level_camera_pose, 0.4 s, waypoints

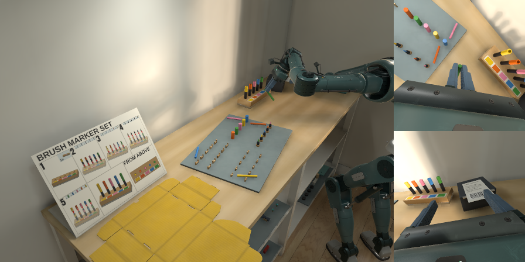R 610 686 1728, -88 18 44, 45 0 89, 110. L 373 620 1415, -49 87 3, 6 0 100, 9. Base. Camera 795, 0 53 85, 100 0 0
R652672682412518544545500589110 L593655604451587503506500600009 B500500500

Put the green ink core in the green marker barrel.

L597648636434569529540499592000
